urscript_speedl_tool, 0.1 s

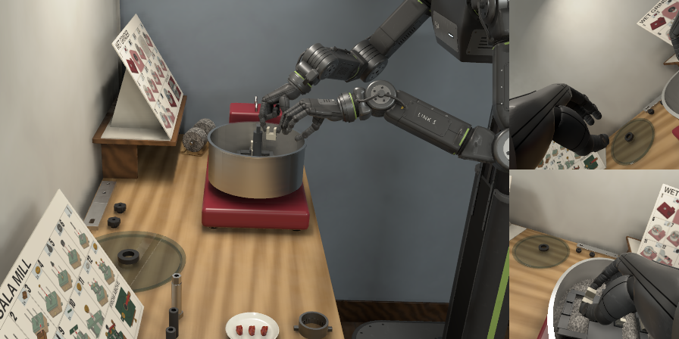R 68 542 1485, -8 92 -39, -98 0 19, 11, tips 13 23 104, 13 54 105, 6 38 53, -9 35 47, -18 35 42. L 107 493 1328, -57 82 -2, 82 57 2, 22, tips 12 -22 104, 18 -57 106, 3 -57 106, -11 -58 102, -23 -59 92. Base. Camera 795, 2 40 91, 100 -5 0

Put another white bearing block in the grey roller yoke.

speedl(in_tool([-0.017, 0.054, 0.164, 0.02, 0.00, -0.07]), a=5) # right
rq_move(255) # right
set_thumb([0.000, 0.000, 0.000]) # right
set_index([0.000, 0.000, 0.000]) # right
set_middle([0.000, 0.000, 0.000]) # right
set_ring([0.000, 0.000, 0.000]) # right
set_little([0.000, 0.000, 0.000]) # right
speedl(in_tool([0.000, 0.000, 0.000, 0.00, 0.00, 0.00]), a=5) # left
rq_move(184) # left
set_thumb([0.000, 0.000, 0.000]) # left
set_index([0.000, 0.000, 0.000]) # left
set_middle([0.000, 0.000, 0.000]) # left
set_ring([0.000, 0.000, 0.000]) # left
set_little([0.000, 0.000, 0.000]) # left
set_base([0.000, 0.000, 0.00])
